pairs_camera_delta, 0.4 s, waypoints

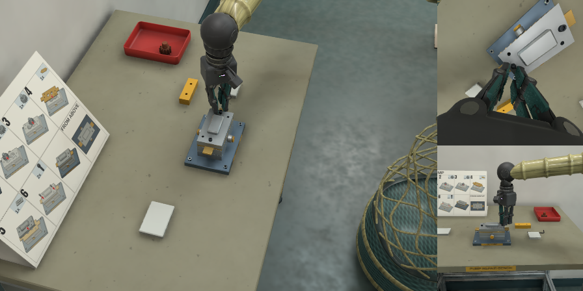R -1 -116 1456, -1 65 76, -95 24 -21, 14. Camera 1132, 0 -65 -76

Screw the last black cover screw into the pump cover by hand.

position x=+6 y=-1 z=+1 rotation rx=-0.1 ry=+9.7 rz=+11.2 grip=-14
